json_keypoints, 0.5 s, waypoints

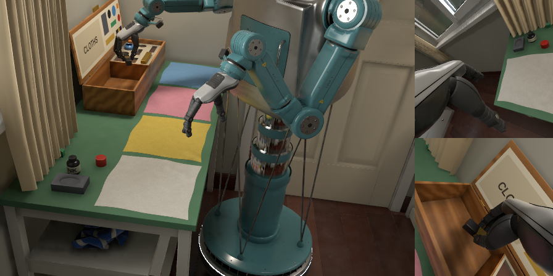R 267 -548 872, 0 0 -100, 95 -32 0, 15, tips 15 32 124, 21 62 125, 4 62 125. L 431 116 949, 0 0 -100, -100 0 0, 96, tips 15 12 123, 21 -106 124, 4 -106 125. Base. Camera 1072 846 1493, -57 -64 -52, -77 63 7
{"right": {"points": [266.9, -548.4, 991.6, 250.5, -542.5, 871.7, 283.2, -553.7, 871.6], "thumb": [15.0, 32.4, 124.2], "index": [20.5, 62.2, 124.8], "middle": [3.8, 61.9, 125.1]}, "left": {"points": [430.7, 116.4, 1068.8, 372.7, 116.3, 948.8, 488.7, 116.4, 948.8], "thumb": [15.2, 12.0, 123.1], "index": [21.2, -105.6, 124.2], "middle": [4.1, -106.2, 125.3]}, "base": [0.0, 0.0, 0.000]}

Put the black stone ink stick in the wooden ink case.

{"right": {"points": [190.9, -612.7, 989.5, 182.0, -607.6, 869.5, 199.9, -617.4, 869.5], "thumb": [14.0, 49.4, 119.2], "index": [20.3, 52.3, 121.4], "middle": [4.2, 54.2, 122.2]}, "left": {"points": [430.8, 116.2, 1068.8, 372.8, 116.3, 948.8, 488.8, 116.3, 948.8]}, "base": [0.2, 0.0, 0.000]}
